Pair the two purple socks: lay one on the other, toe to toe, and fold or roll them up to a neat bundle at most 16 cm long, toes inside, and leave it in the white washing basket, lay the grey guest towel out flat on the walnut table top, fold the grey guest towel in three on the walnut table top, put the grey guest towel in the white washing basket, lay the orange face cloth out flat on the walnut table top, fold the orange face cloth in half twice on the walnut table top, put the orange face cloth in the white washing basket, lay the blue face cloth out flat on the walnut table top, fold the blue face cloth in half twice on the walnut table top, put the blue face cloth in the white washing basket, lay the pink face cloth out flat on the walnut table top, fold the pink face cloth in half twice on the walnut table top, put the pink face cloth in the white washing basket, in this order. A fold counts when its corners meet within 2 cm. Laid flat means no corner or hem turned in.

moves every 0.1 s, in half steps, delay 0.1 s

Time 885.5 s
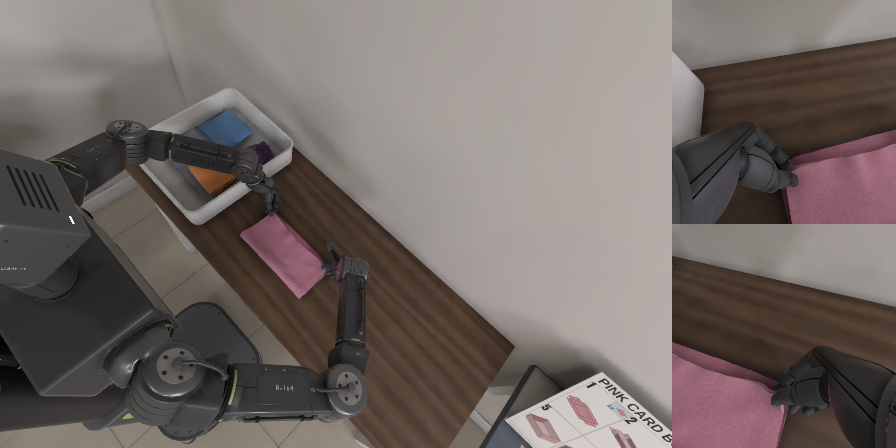C563 R526751338438578506566548558000t513535606i517546606m504543607r489538602l477540592e526686249 L482751382510575435450447432000t512470606i517458605m503458606r489461602l477460592e390690392

L502502507
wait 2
L498498499
hold
Lt502478492
R500498500t501516495i500491497m500495497r500502500l500502500 Lt502483494i500508497m501503498r500498500l499498500
Rt500506497i500497498m500500498r500506500l499505500 L500498500t501491497i501501499m501499499r500495500l499495500
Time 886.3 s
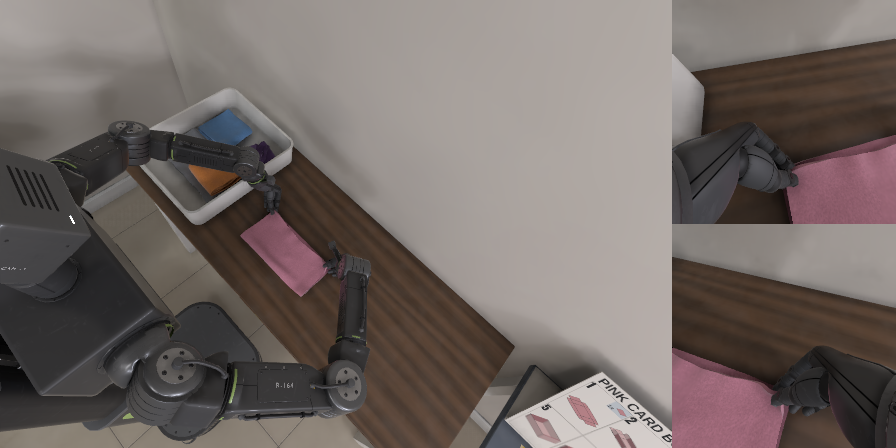C563 R527751339438578506566548558000t513535606i517546606m504543607r489538602l477540592e525686250 L482751383511575435450447431000t512470606i517458605m503458606r489461602l477460592e391690392

Rt500498499i500500499m500503499r500507500l500507500 Lt500497498i501494501m501496499r500493500l500494500
Rt500497499i499501499m500503499r500507500l500506500 Lt500498498m500496499r500494500l500494500
Rt500498498m500503499 Li500498499m500497499l500496500
Ri500500499
Rm500501500 Lt500499500
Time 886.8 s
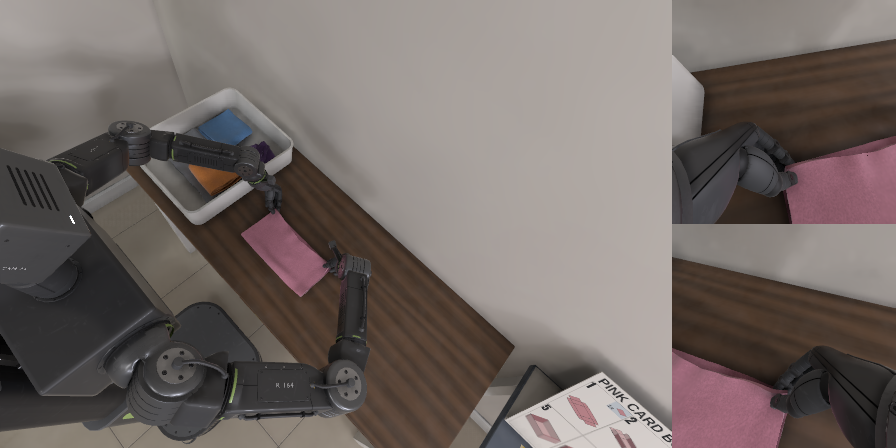C563 R527751339438578506566548558003t513531604i517547605m503547605r489547602l476548592e525686250 L483751384511575435450447431003t513469604i518453605m503453605r489453602l477452592e391690392

Rt500498500i500502500m500502500r500503500l501503500 Lt500501500i500498500m500498501r500497500l500497500
R499498502 L499500502t500502500m500498500
R500498503t500496500i500504500m500504500r500504500l500505500 Lt500503500i500497500m500497500r500496500l500496500
R502498504 L500498503t500504500i500497500m500497500r500496500l500496500
R505498504t500497500i500503500m500503500r500503500l500503500 L502496504
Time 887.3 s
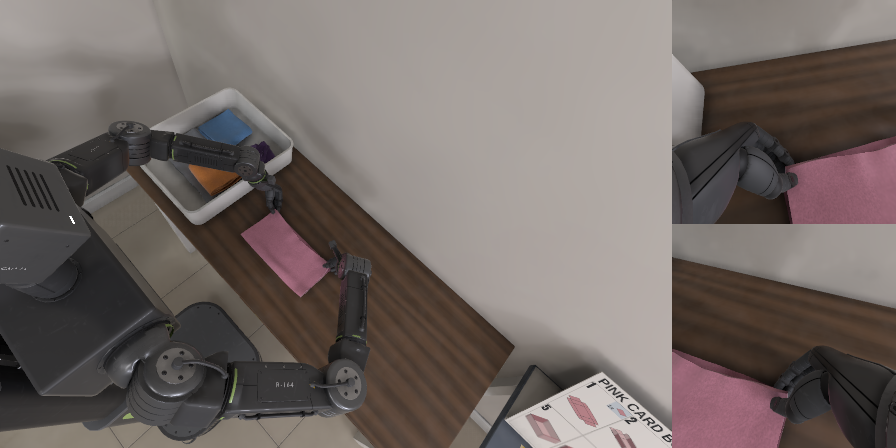C563 R527751339438578506566548558009t513528604i518550605m503550605r489551602l477552592e525686251 L483751384511575435450447431008t513471604i518450605m503450605r489450602l477448592e391690391

R505496504t500497500i500504500m500503500r500503500l500503500 L502496504t500504500i500496500m500496500r500496500l500496500
R503496502t500496500i500504500m500503500r500504500l500503500 L502496504i500497500m500497500
R503496502i500504500m500504500r500504500l500504500 L502496504t500504500i500496500m500496500r500496500l500496500
R503496502t500497500i500503500 L504496505
R505496504t500497500i500503500m500503500r500503500l500503500 L504496505t500504500i500497500m500496500r500497500l500497500
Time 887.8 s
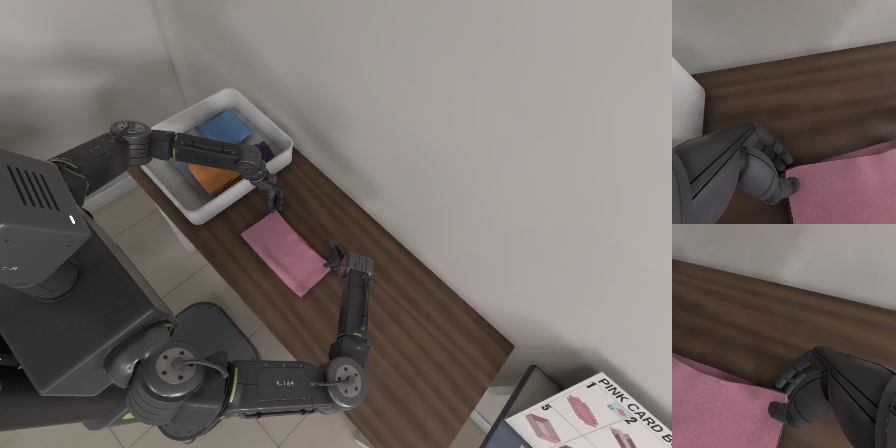C563 R529751340438578506566548558020t512523604i518556605m503556605r489556602l477558592e525686252 L484751385511575435450447431020t512477604i518444605m503444605r489444602l477442592e392690391

R505494504t500496500i500503500m500503500r500503500l500503500 L504496505
R506490502501500498500i500503500m500503500r500503500l500503500 L501492506503500500500t500504500i500497500m500497500r500497500l500497500
R504482501501500496500t500496500i500503500m500503500r500503500l500503500 L500486507506500499500
R506472499502498491500m500503500r500503500l500503500e507482498 L497474510512502497500t500503500i500497500m500498500r501497500l500497500
R506462499502496487500t500497500i500503500m500503500r500503500l500503500e509476494 L496466512518504496500i500497500m500497500r501497500l500497500
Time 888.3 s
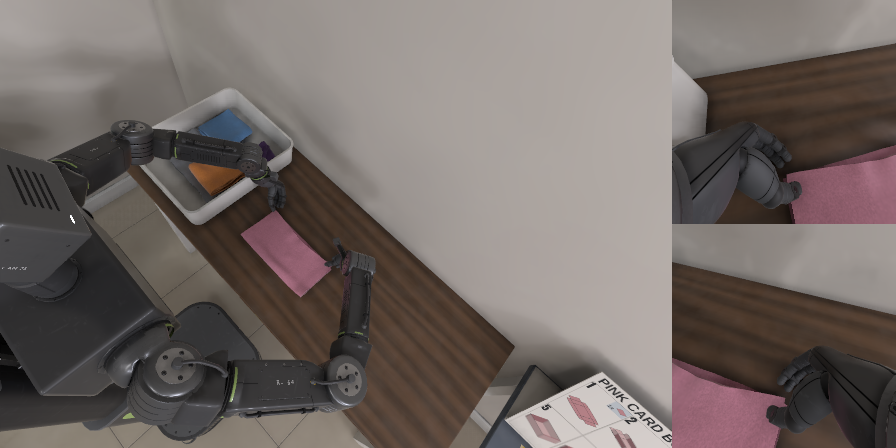C563 R530748341439579506567547558030t512518604i518560605m503561605r489561602l477562592e526685252 L484748387511577437449450430029t512481604i518440605m503440605r489440602l477438592e393689392

R504458498503496482500t500497500l500503500 L492460511521506496500t500502500m500498500r500498500
R501460498503496480500t500497500i500503500m500503500r500503500l500503500 L490458510524506495500t500502500i500498500m500498500r500498500
R491464498503494480500t500497500i500503500l500503500 L486458505525508494500r500499500
R481468498502492477500t500497500i500503500m500503500r500503500l500503500 L482460501526510495500i500499500m500499500r500499500l500499500
R467470497502488477500t501497500i500503500m500503500r500503500l500503500 L476460495529514495500
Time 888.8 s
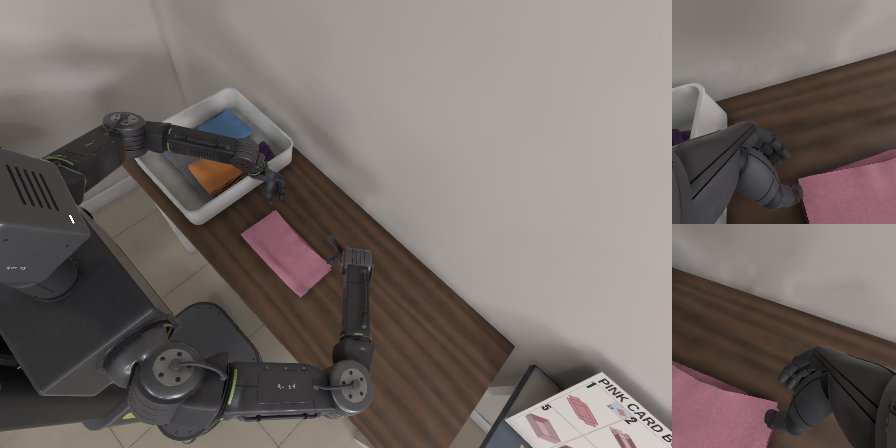C563 R530740341452587506570535562038t512514604i518565605m503565605r489565602l477567592e528680249 L482740390511587452444465425034t512484604i518437605m503437605r490437602l477436592e388684395

R457474497502486474500t501497501m500503500 L472462491530516493500t501501500i500499500m500499500r500499500
R445476496502486474500t500496501i500503500m500503500r500503500l500503500 L468464486532518494500l499499500
R442480497501486473500 L466466482530518493500t500501500
R450484497501488478500t500498500i500502500m500502500r500502500l500502500 L472472484526516495500
R461488498501492486500 L478480489518512496500
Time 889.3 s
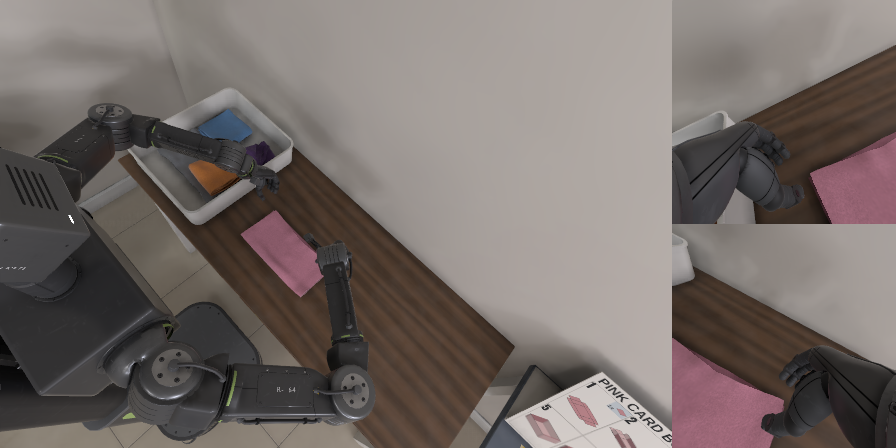C563 R521736340468595503570521569046t512510605i518568605m503569605r489569602l477571592e528679248 L476733388511595470434484426036t513484604i518436605m503436605r490436602l477434592e380681397

R478494499500496493500 L488488493
hold
hold
L498498499500500500500
hold
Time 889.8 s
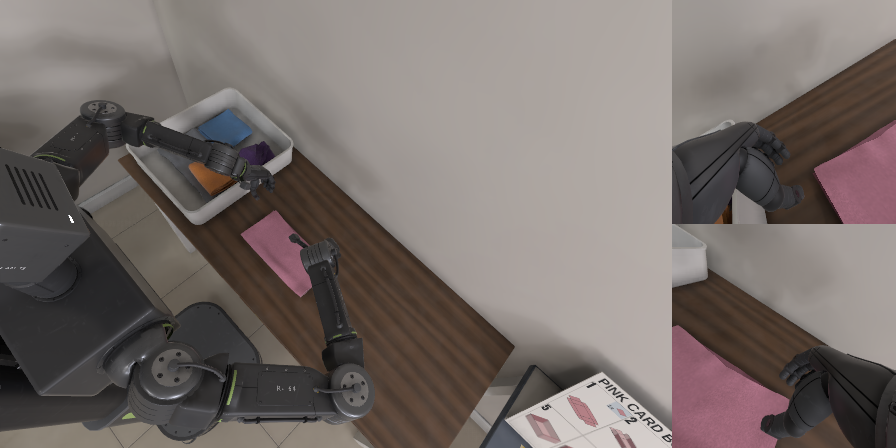C563 R518735340473596503569517571048t513509605i518569605m503569605r489569602l476572592e528679248 L474731387510596476431489428036t513485604i518436605m503436605r490436602l477434592e379680397

hold
hold
R498500499
hold
R497500498
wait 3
R489500504500498497500t500499500i500502500m500501500r500502500l500501500 L492492501503504500500
R473502512500498493500t500498500i500503500m500503500r500503500l500502500 L481484506507506498500t500501500i500499500m500499500r500499500l500499500
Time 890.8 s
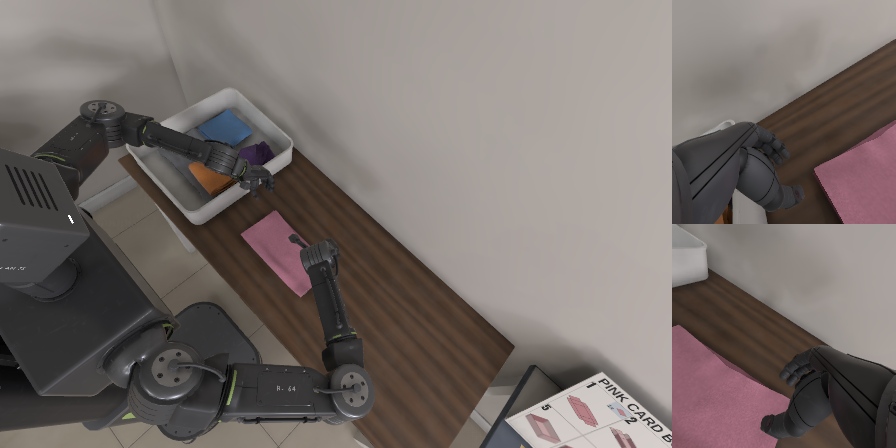C563 R517735341474596502568517571049t512509605i518570605m503570605r489571602l476573592e528680248 L474731387510597476430490429036t513485604i518436605m503436605r490436602l477434592e378680397

R451506525500498487500t500497500i500504500m500503500r500504500l500503500 L463470509512512497500
R432508534498498483500i500502500r500502500e491522561 L448458513518518496500t500502500i500499500m500499500r500498500l500498500
R421512541496498482500t500496500i500503500m500504500r500503500l501502499e486526575 L440452513520522493500i500499500m500499500r500499500e429460504
R420514542497498480500t500497500m500503500e484516584 L437456510523522490500i500499500m500499500r500499500
R426518542498500483500t500496500i500504500m500504500r500504500l500504499e485502586 L440466503522522487500
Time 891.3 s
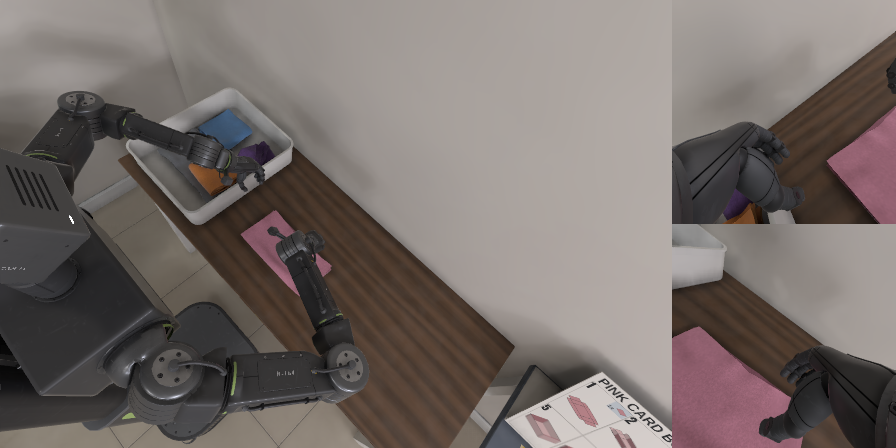C563 R502738349486599500569509572058t512504605i518575605m503575605r489575602l478574592e526684261 L462722391513599489421504439039t512486604i518435605m503435605r490434602l477432592e366674397

R433520539499500484500m500502500l499504499e485488589 L444478495524522485500t500501500i500499500m500499500r500499500
R438524536500500487500t500496500i500504500m500504500r500504500l499506498e484478591 L444486488523522480500
R442526537500498487500e480478590 L444492481524522475500t500501500i500499500m500499500r500499500l500499500
R447530533498498489500t500497500i500503500m500503500r500503500l500503499e474482583 L445494476523522472500
R455530529498500489500t500498500l500502499e472488574 L448496473523522472500
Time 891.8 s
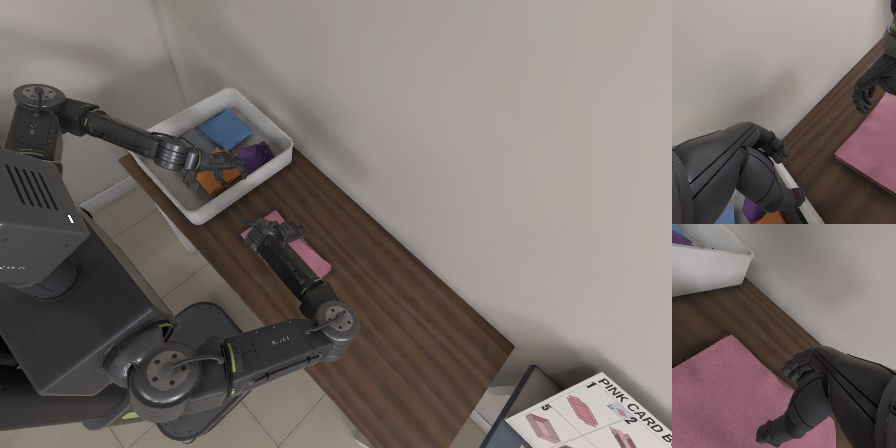C563 R490744357496600499569503572068t512499605i518580605m503580605r489580602l477581590e521681280 L451719388530595504415528456041t512487604i518434605m503434605r490433602l477431592e347669392

R467530520e476490555 L455498471519520474500
R480528513e482494537 L462500471518518476500
R492528504e489496522 L469500471515514476500
R498526499e493500512 L475502473516512479500
R500524497 L478504476513510482500
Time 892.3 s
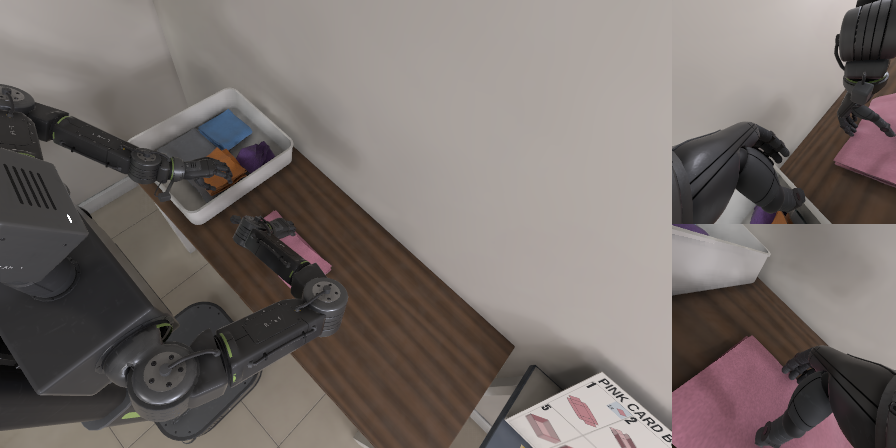C563 R486750360498600499570502572070t512498605i518580605m503580605r489581602l477580590e517679289 L444719383546588512417547470041t512488604i518434605m503433605r490433602l477431592e335665386

R500520497 L481504478512508484500
R500514497 L488504483510506487500
R501510498 L492502487506504492500
hold
Rm500501500 L498500496
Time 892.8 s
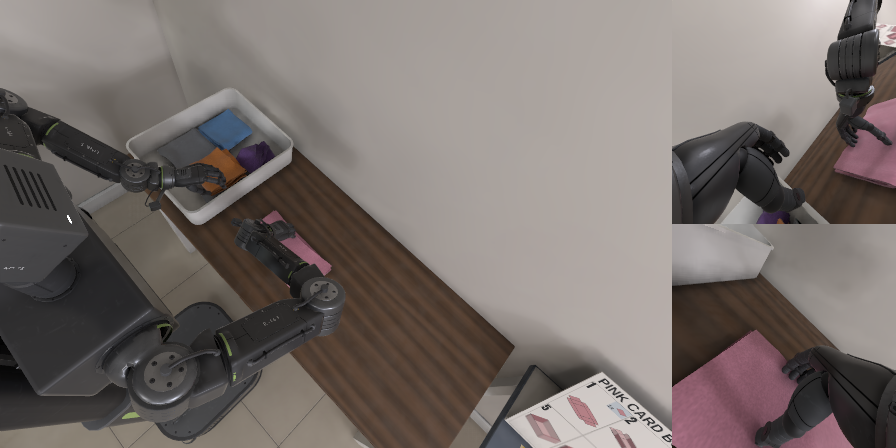C563 R486754360499600499570502572070t512498605i518580605m503580605r489581602l477580590e517681289 L441720380554583515420556477041t512488604i518434605m503433605r490433602l477431592e333665384

R500502497
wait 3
Rm501501501
L502498497
Rm501502501
Rt501500500i499501500
L501500498
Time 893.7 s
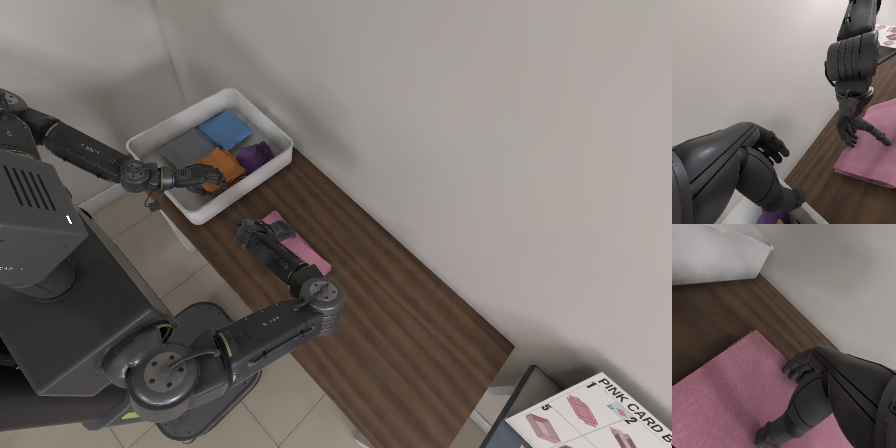C563 R486753360499600499570501572070t513498605i517581605m504580606r489581602l477580590e517681289 L441720380554583515420556477041t512488604i518434605m503433605r490433602l477431592e333665384

Rm500502500
hold
R500502497500498500500t500501500
R498502499500496500500
R497502498500492500500
R494502498499486502500
R492502497499480502500m501501500
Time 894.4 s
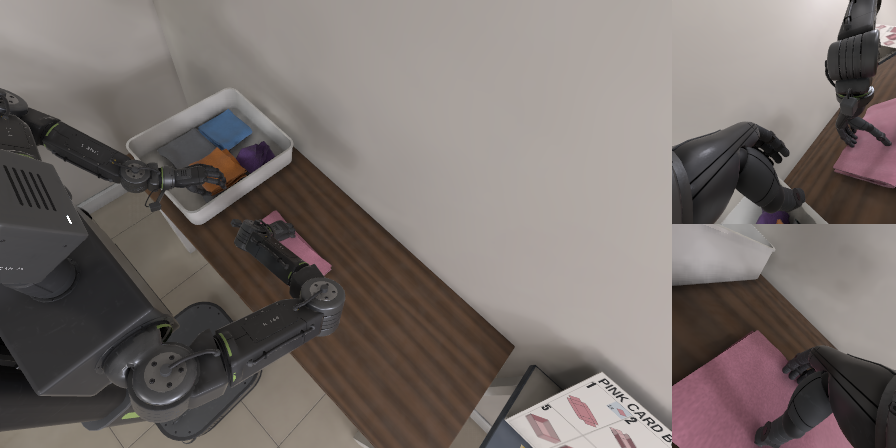C563 R486754360499600500568501574070t513498605i517581605m503581605r489581602l477580590e517681289 L442720380554583515420556477041t512488604i518434605m503433605r490433602l477431592e333665384

R491502498499474502500i501499501
R490502497500472500500
R488500496500472500500t500499500m501500500e508486496
R488500496500472500500i501498500e507484498
R488502496499470502500m501499500
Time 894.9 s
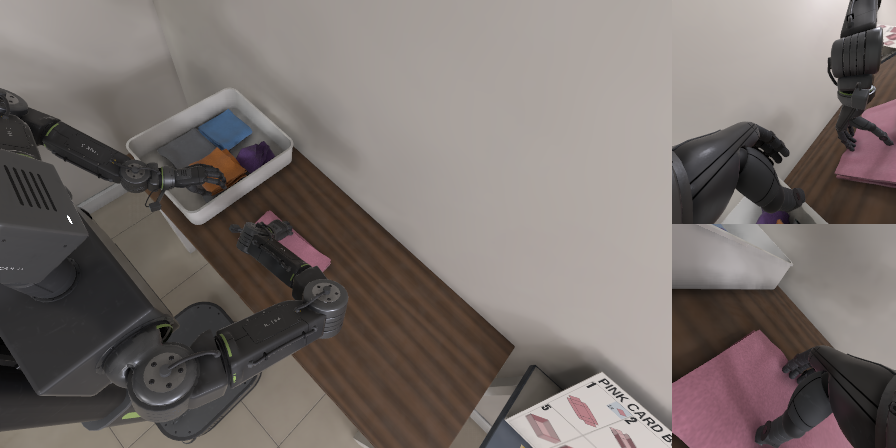C563 R484753360500600499552501585070t513499605i518582606m504582605r489581602l477581590e519678288 L442720380554583515420556477041t512488604i518434605m503433605r490433602l477431592e333665384

R488502496499470502500
R488502493499470502500i500498500 L500498497
R488502493499472502500t499499499
R486502492499472502500
R486500492500472500500m500499500
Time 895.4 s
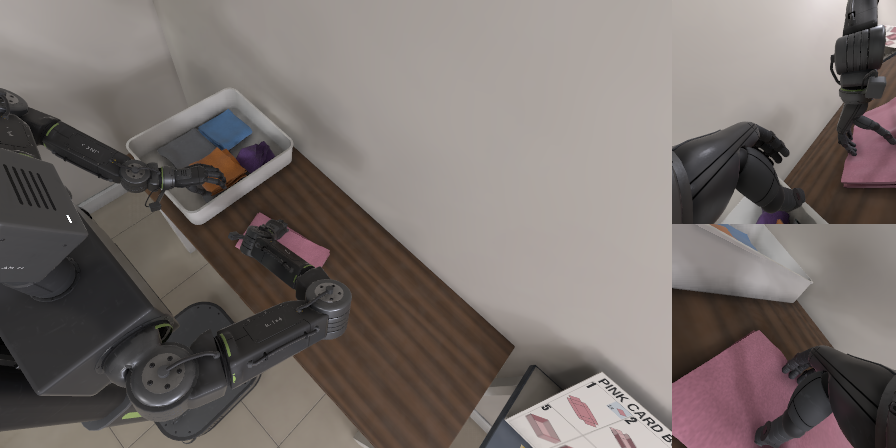C563 R482754359500600499533501595070t513498604i518581605m504581605r489581602l477581590e520676287 L441720380554583515420556477041t512488604i518434605m503433605r490433602l477431592e333665384

R487500490500470500500
R486502489500470500500t500499500e507484498
R486502489499470502500e505480504
R484500488499472502500i500499500m500501500
R484500488499472502500t500499501m500501501
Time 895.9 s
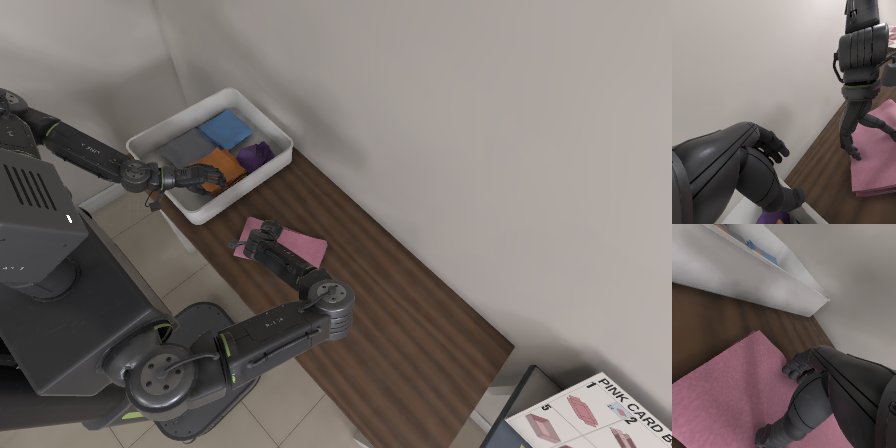C563 R479754358500600499511501599070t512497604i518580605m503580605r489581602l477581590e521673286 L441720380554583515420556477041t512488604i518434605m503433605r490433602l477431592e333665384

R485502486499472502500
R485502486499472502500t500500501
R485500486500472500500
R485502486500470500500
R486502485499470502500t500501500i500497501m500499500r500496500l500497501
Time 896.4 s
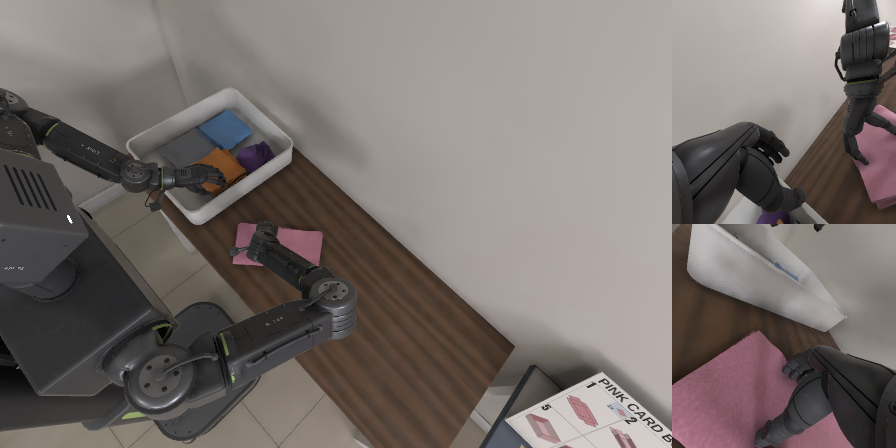C563 R475754355501600499488501599070t512498605i518580605m503581606r489581602l477581590e522670286 L441720380554583515420556477041t512488604i518434605m503433605r490433602l477431592e333665384

R486502485499470502500t501507501i500494501m500498500r500494500l500496502
R486502485499472502500t501513501i500492501m500496500
R486502485500472500500t501512501i500492500
R488502483498472499500t500507500i500495500r500498500l500499500
R486502482497472500500t500501500r500498500l500498500
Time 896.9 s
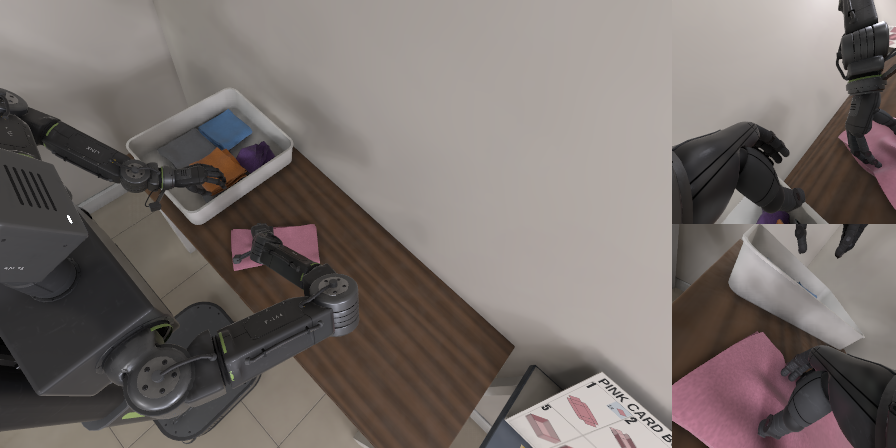C563 R473754353501600499467501594054t512509606i517574606m503576605r489575602l477576591e522665288 L441720380554583515420556477041t512488604i518434605m503433605r490433602l477431592e333665384

R486502482499472502500t501498499i500499500m501499500r500497500l500497500
R484502481499472502500t501495499
R484502481500470500500t501495499i501500500r500498500
R483502480500470500500i501499499m500499500r500497500l500498500
R484502478500470500500
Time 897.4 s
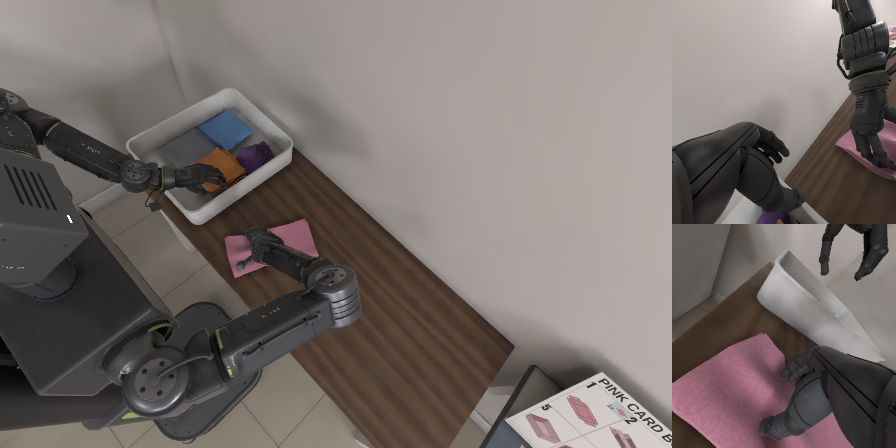C563 R470754350501600499449501586057t512505605i517574606m503575605r489571602l477573591e521660291 L441720380554583515420556477041t512488604i518434605m503433605r490433602l477431592e333665384

R481502476497472500500i500499500r500498500l500498500
R479502474497472500500i500499500m500499500r500498500l500498500
R479502472498472499500
R481502473500474500500i500499500
R484500478500480500500t500498500i500501501m501502501r500503500l500503500
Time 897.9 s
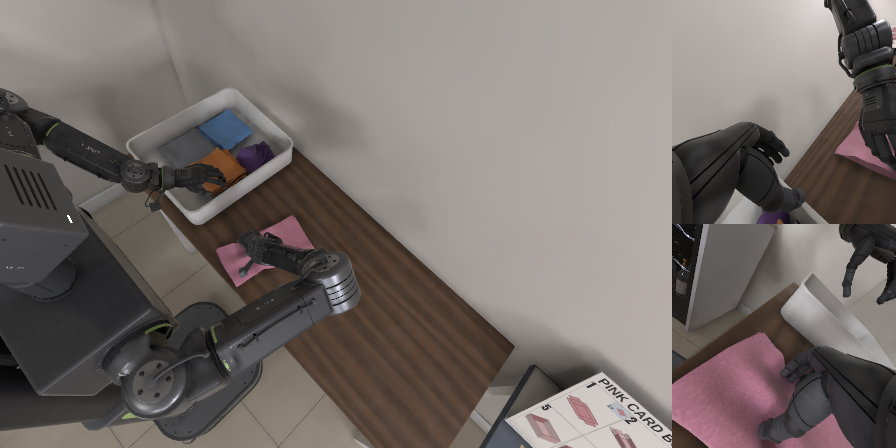C563 R465754345501600499430501572057t512504605i517573605m503574605r489568602l477569591e519655295 L441720380554583515420556477041t512488604i518434605m503433605r490433602l477431592e333665384

R488502483500486500500t500496500i500505501m501505501r500509501l500506500
R491502488t500495499i500508500m500507500r500512500l500511498
R496502492497496500500t501495500m500506500r500509500
Rt501496500i501505499m500505500l500505498
Rt501497500i501504500m501504500
